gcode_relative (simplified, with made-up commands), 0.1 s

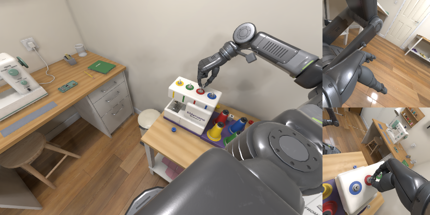R 309 -488 1044, 0 1 -100, 54 84 0, 4, tips 16 34 124, 17 60 125, 7 45 62, -10 43 56, -22 42 51. L -82 334 540, -77 44 -47, 51 86 -3, 96, tips 15 12 123, 21 -106 124, 4 -106 125, -13 -107 122, -28 -104 102. Base. Head -37 49. Camera 59 -50 1419, 51 -40 -76, -61 -80 1

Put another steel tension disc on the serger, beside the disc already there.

T1 G91 G1 X0.0 Y0.0 Z0.0 A0.0 B0.0 C0.0 S0.0
